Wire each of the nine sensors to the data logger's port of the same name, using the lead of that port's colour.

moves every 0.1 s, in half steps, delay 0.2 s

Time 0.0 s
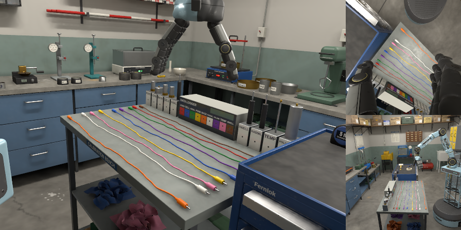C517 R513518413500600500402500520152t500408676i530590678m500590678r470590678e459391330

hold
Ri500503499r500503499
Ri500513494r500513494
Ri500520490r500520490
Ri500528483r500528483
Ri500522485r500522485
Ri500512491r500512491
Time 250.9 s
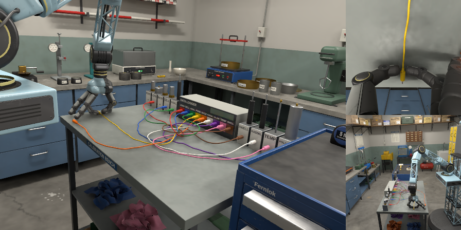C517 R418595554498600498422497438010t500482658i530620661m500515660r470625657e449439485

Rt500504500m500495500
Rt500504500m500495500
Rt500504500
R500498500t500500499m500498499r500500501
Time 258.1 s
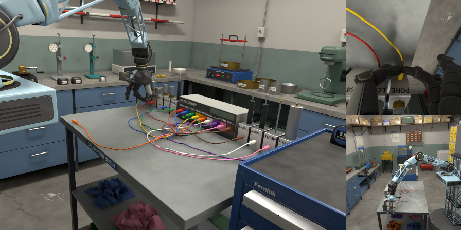C517 R462588604502599517428490568000t500485659i530594676m500508660r470600674e447457497

R498496498t500491499i500523487m500513500r500521486
R489494491t500490499i500517489m500515501r500518487e503486492
R484494486t500491500i500514489m500509501r500512491e501484492
R484494486t500496500i500505495
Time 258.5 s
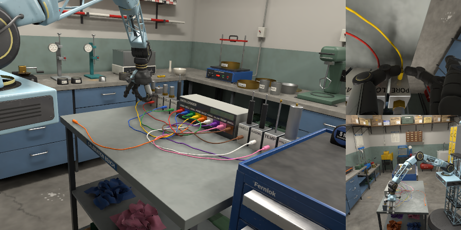C517 R462588603503598518428490568015t500479658i530617664m500518660r470620661e447455496

R484490488t500499500i500504496
R482482488
R481472480500496500500t500501500
R475466473500492500500i500505496
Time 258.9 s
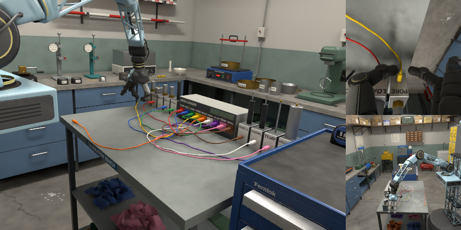C517 R458585600503598518427490568023t500475658i530616664m500521660r470624657e446451494

R464470456498482500500i500506495
R456476439496472500500
R448484422494460501500i500505496
R441490411492452503500i500505496
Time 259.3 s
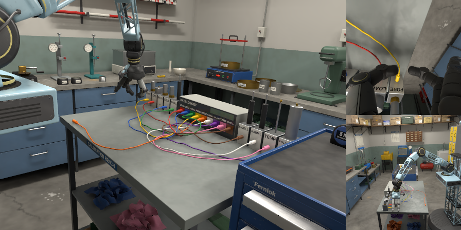C517 R451579592501599517419491558022t500476658i530618663m500521660r470625657e445440488

R438494405492448501500i500505496
R438496403492448501500i500503497
R436496403492448499500
R436496405492448499500i500502498
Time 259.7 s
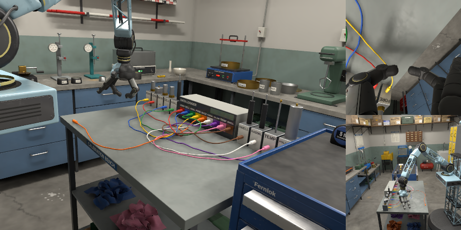C517 R438578572496599512404493526022t500476658i530623659m500521660r470625657e448431479

R436496405494448499500
R436494405494446499500
R438496403494446499500
R438496405494448497500
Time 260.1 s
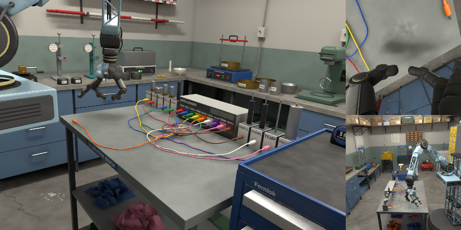C517 R424577552494600506401495488022t500476658i530624657m500521660r470625657e447423472

R436496405494448497500
R436496405494448497500
R441496412496452497500
R448496422496458497500
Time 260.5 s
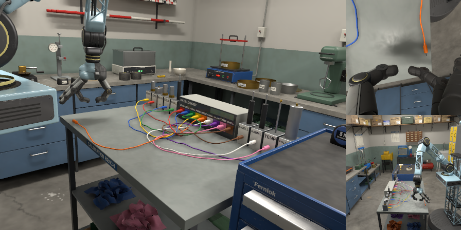C517 R411576532496600501412497452022t500476658i530625657m500521660r470625657e443416466

R461496442496470498500
R477498462498482498500
R490500483498490500500
hold
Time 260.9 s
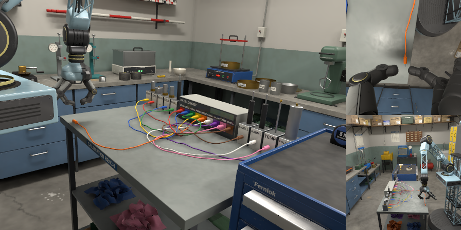C517 R403576519498600499426498433022t500476658i530625657m500521660r470625657e439411464

hold
hold
R500510500
R502522500
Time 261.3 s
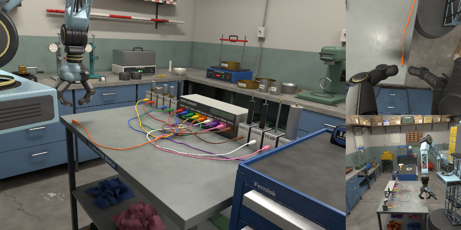C517 R402576518498600498427497431022t500476658i530625657m500521660r470625657e439412464

R504542498
R505556495
R503566496
R504562498
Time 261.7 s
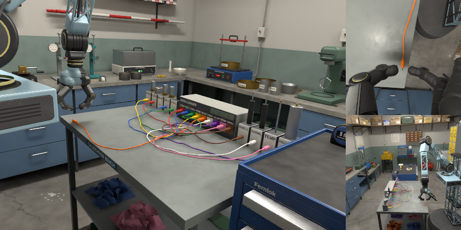C517 R403584518498600498427497431022t500476658i530625657m500521660r470625657e439416469

R502550496
R502534498
R502520498
R500510500
